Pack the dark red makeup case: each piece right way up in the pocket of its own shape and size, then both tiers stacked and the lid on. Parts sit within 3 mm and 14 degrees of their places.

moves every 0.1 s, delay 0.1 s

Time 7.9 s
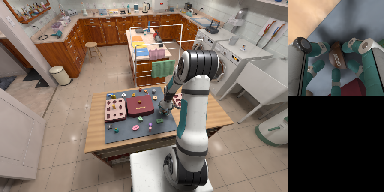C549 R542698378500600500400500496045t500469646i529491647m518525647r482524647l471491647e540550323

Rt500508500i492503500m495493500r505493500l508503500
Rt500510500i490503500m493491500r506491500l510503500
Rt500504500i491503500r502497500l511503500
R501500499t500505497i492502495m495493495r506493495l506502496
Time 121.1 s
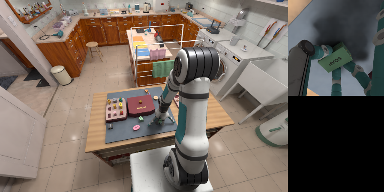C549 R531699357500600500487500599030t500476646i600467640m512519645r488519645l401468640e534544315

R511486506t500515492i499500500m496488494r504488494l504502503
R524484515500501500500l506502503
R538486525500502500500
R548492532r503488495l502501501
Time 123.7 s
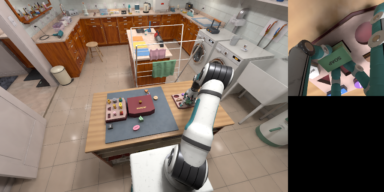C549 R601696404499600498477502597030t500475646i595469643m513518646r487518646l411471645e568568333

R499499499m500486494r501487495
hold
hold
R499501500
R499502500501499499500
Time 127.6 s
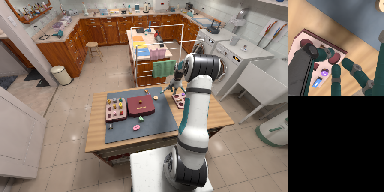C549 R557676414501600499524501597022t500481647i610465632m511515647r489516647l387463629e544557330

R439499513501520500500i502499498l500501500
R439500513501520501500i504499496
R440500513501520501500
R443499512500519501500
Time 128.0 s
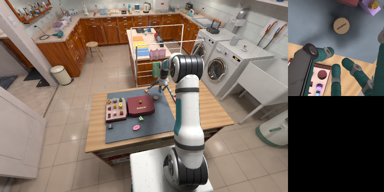C549 R530676420501600500552500586022t500481647i610464632m511515647r489515647l388464629e533561334

R448499510500518501500
R460499508501514501500
R477499504501508501500
R490498502500504501500
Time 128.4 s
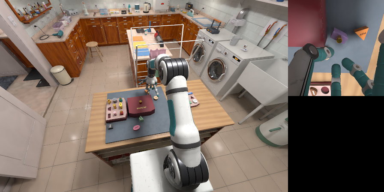C549 R510676425501600500571500571022t500481647i611464631m511515647r489515647l387464629e525565336

R498499500
hold
hold
hold
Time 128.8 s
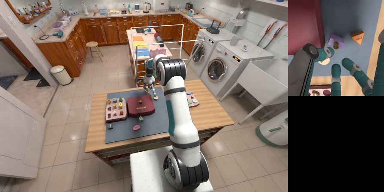C549 R509676425500600499572500570022t500481647i611464631m511515647r489515647l387464629e525565336

hold
hold
R502499499
R503499499
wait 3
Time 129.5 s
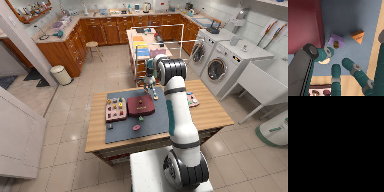C549 R509676425500600499572500570022t500481647i611464631m511515647r489515647l387464629e525565336

R501502500
R501506500
R501515499501501500500
R501523499
R501528499500500500500
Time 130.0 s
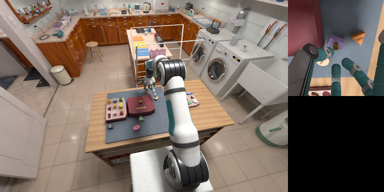C549 R509681425500600500572500569022t500481647i611464631m511515647r489515647l387464629e525568338

R501527499
R501519499
R501509499t500503500i502499498m499498500r501498500
Rt500506500m497496500r503496500
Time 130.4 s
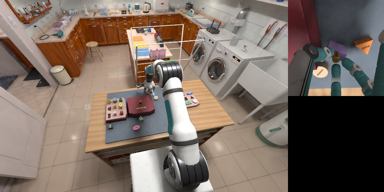C549 R509691425500600500572500569021t500481647i611464631m511515647r489515647l387464629e524572341

R501500499m497496500r503496500
Rt500506500m496495500r503496500
Rt500506500m496495500r503495500
Rt500502499m499499499r501499499
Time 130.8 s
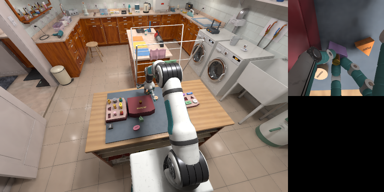C549 R509691425500600500572500569012t500487648i612464630m509511648r492511647l387464629e524573341

Rt500508495i500499500m496495496r504495496l502500502
Rt500514490i497501503m493490492r507490492l504501504
Rt500517488i494502505m491487490r509487490l506502505
Rt500516490i493503506l506502505
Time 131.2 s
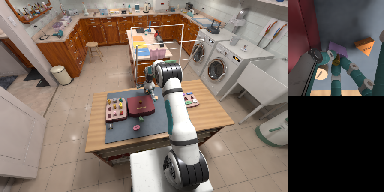C549 R509691425500600500572500569009t500488646i609464633m508511647r492510646l391465632e524573341

Ri494502505r508488491l506502505
Ri494502505r508489492l506502505
Ri494502504l506502504
R501498499i496501503m491489492l506502504
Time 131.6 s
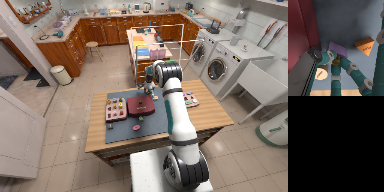C549 R509691425500600500572500569009t500488646i603467638m508510646r493510646l397467637e524573341

R501493499l507502504
R501486499i497501502l507502504
R501473499i499500500m492488492l507502504
R501461499l507502504
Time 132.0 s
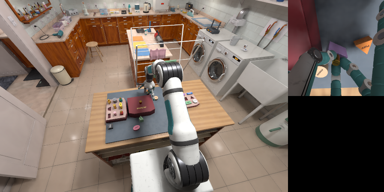C549 R509687425500600500572500569009t500488646i598468641m507510646r492510646l405469642e524569339

R500454499i499500500
R498453497i496502502
R488454490500498500500i494502503
R477458481500496500500
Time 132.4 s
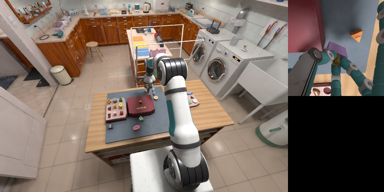C549 R507666424500600500571500570009t500488646i595469642m508510646r493510646l410471645e524560332

R465471472499495500500i495502503
R456485466499494500500
R451494462499492500500
R450497461500491500500
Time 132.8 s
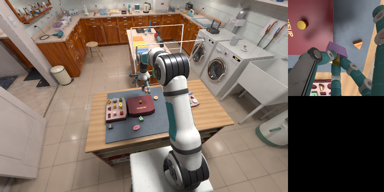C549 R491658412500600500566500575009t500488646i591471645m508510646r493510646l411471645e518552323

R451499461500492500500
R451499461499492500500
R451499462499491500500
R451499461500490500500
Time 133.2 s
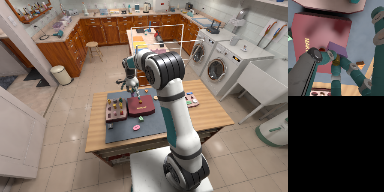C549 R469658396501600500556500583009t500488646i590471645m508510646r493510646l411471645e510548315

R451499461500490501500
R451499461499491501500
R451502462499491500500
R451508462500491500500
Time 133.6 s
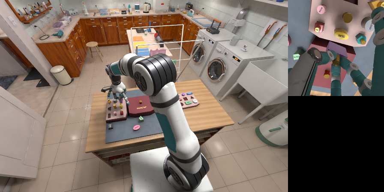C549 R447658380501600500543500590009t500488646i590471645m508510646r493510646l411471645e502548309

R455520465500492501500
R463532470499493501500
R476538480499495501500
R488537489
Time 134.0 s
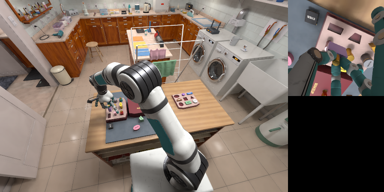C549 R429669366502600499532500595009t500488646i590471645m508510646r493510646l411471645e492554308

R497526496500499501500
R501514498
R501505499
hold
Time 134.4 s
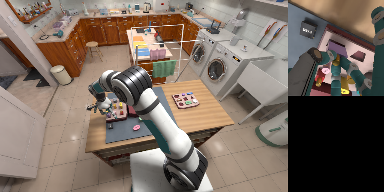C549 R427679364501600499531500595009t500488646i590471645m508510646r493510646l411471645e489557309

hold
hold
R502500499
R502501499501500501500
R502502499
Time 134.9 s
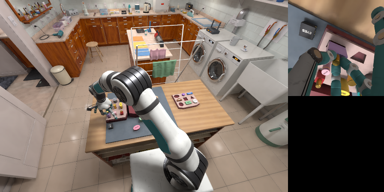C549 R427679364501600499531500595009t500488646i590471645m508510646r493510646l411471645e489557309

R502501499
R502502499
R501502499
R501503499
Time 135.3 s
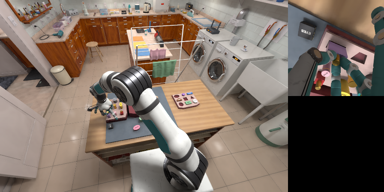C549 R427681364500600500531500595009t500488646i590471645m508510646r493510646l411471645e489558310

R501503499
R501504499
R501503499
R501502499
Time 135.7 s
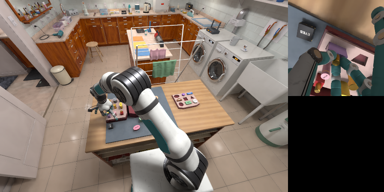C549 R427683364500600500531500595009t500488646i590471645m508510646r493510646l411471645e488558310

hold
Rm491488491
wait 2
Rt500508496m495494496r504495497
Rt500501500m500500501r501500500
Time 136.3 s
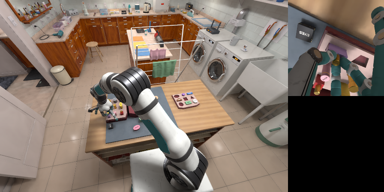C549 R427683364500600500531500595009t500488646i590471645m508510646r493510646l411471645e488559310

Rt500499500m500501500r500501500
Rm500500499
Rt500499499m500500499r500500499
Rm501501499r499501499
Rt500495499i501499499m503504499r497504499l498500499
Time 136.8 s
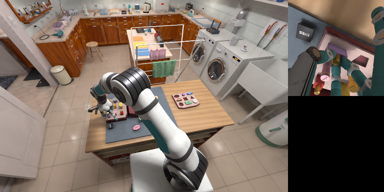C549 R427683364500600500531500595013t500485647i590471645m509512647r491512646l411471645e488559310

Rt500494500i512496493m503505500r496505500l488496493
Rt500496500i516495490m502503501r497503501l485495491
Ri517494488r499501501l485495491
R502496499i511496491l488496491
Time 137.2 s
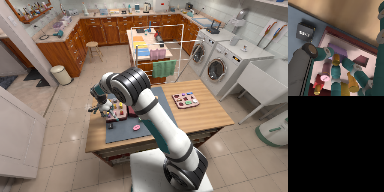C549 R427683364500600500531500595023t500481646i604466637m511516647r488516646l397466637e488559310

R502490499i508497493l492497493
R507482497500498500500t500496500m502503500r498503500l496499497
R517474494500493500500t500493500i503499497m504506500r496506500l496499496
R531476488500487500500t500490500m506508500r494508500
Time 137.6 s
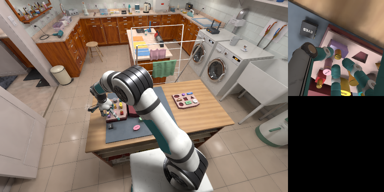C549 R431677363500600500526500596029t500477646i612464630m513518647r487518646l390464632e492554307

R546486481500480500500m505507500r495507500l497499497
R556495478500476500500
R560498477500475500500i501500500
R560500476499475499500
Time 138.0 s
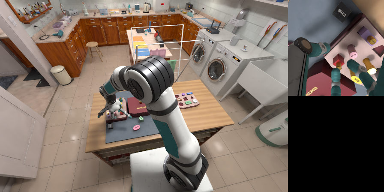C549 R452673355499600501493499600044t500470646i613463629m518524647r482524646l387463629e505542300

R560502476499475499500
R558509477500477500500
R553520478500480500500
R541524483500485499500
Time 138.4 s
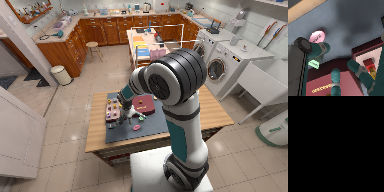C549 R476678345499600500460500592045t500470646i613463629m518525647r482525646l387463629e516536294

R525519490500491499500
R512510495500496499500
R505503498
hold
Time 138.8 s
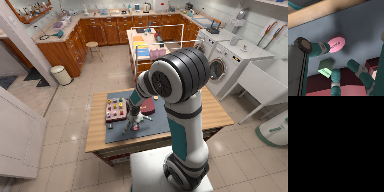C549 R483683342500600500452500588045t500470646i613463629m518525647r482525646l387463629e517536296

R501499500500500500500
hold
hold
R501502499
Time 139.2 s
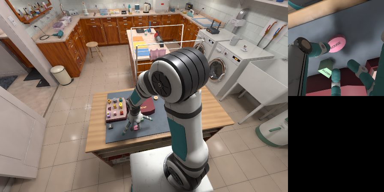C549 R483683342500600500452500588045t500470646i613463629m518525647r482525646l387463629e516536296

R501506499
R501515499
R501524499
R501528499
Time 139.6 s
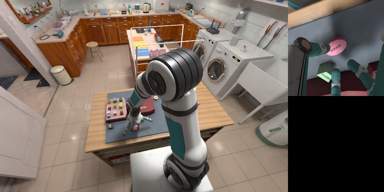C549 R483690342500600500452500588045t500470646i613463629m518525647r482525646l387463629e513539301

R501527500
R501519500
R501509499t500501500m499498500r501499500
R501502499t500505500m497495500r503496500
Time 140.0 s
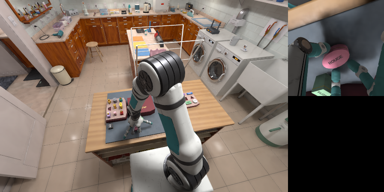C549 R483699342500600500452500588044t500470646i613463629m517524647r482524646l387463629e509544307

hold
Rt500505500m496495500r503496500
Rt500505500m497496499r503496500
Rt500501500m499498499r500499500
Rt500507497i499500501m496494497r503496498l502501502
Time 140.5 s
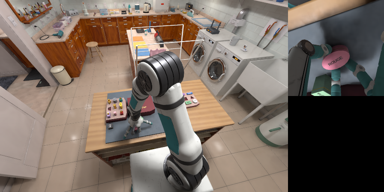C549 R483699342500600500452500588035t500474647i613463629m515520647r485521647l387463629e508544307

Rt500513493i496501504m493490494r507491494l506502505
Rt500517491i493502506m491487492r509488493
Ri493502506l506502505
Ri494502505m491487493l506502505
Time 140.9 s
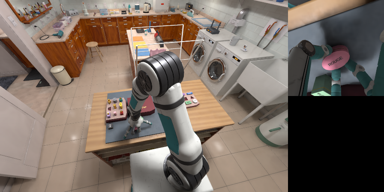C549 R483699342500600500452500588033t500476646i608465633m514520646r486520646l392465633e508544307

Ri494502505l506502505
Ri494502505l506502504
Rl506502504
R501493499r507488494l507502504
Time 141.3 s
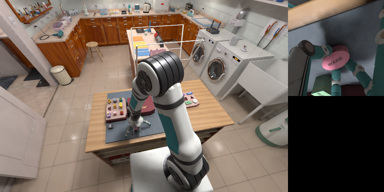C549 R483699342500600500452500588033t500476646i601467639m514520647r486520646l399467639e508544307

R502485500500501500500l507502504
R505472502500504500500l507502504
R510460507500510500500l506502503
R520454516500522500500
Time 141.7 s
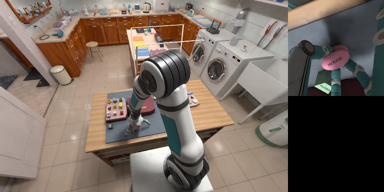C549 R484690343500600500456500590033t500476646i600467640m514520647r486520646l407470643e515538299

R530457524500533500500
R537470530500541500500
R539483534500545500500
R540493535500545499500
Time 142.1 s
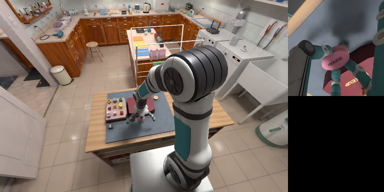C549 R499674356499600500515500599033t500476646i600467640m514520647r485520646l410471645e525534295

R541498534500544499500
R541500534500544499500
R541500534500544499500
R541500534501543499500
